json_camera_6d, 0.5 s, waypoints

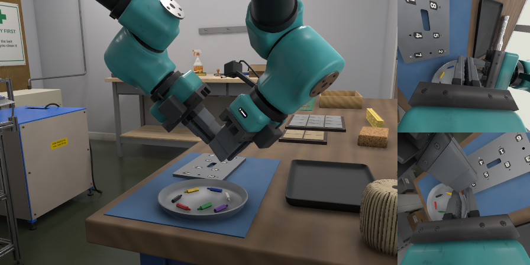R 43 27 585, -59 65 47, 61 -1 79, 14. L 21 -1 609, 70 71 8, 64 -57 -51, 4. Camera 224, -2 -98 -22
{"right": {"position": [0.043, 0.027, 0.585], "rotation": [-0.521, -0.757, 0.396, 0.613, -0.009, 0.790], "gripper": 0.014}, "left": {"position": [0.021, -0.001, 0.609], "rotation": [0.315, -0.409, 0.857, 0.642, -0.573, -0.509], "gripper": 0.004}}

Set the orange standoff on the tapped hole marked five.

{"right": {"position": [0.071, 0.019, 0.555], "rotation": [-0.520, -0.758, 0.395, 0.613, -0.009, 0.790], "gripper": 0.014}, "left": {"position": [0.024, -0.001, 0.613], "rotation": [0.388, -0.465, 0.795, 0.619, -0.507, -0.599], "gripper": 0.000}}
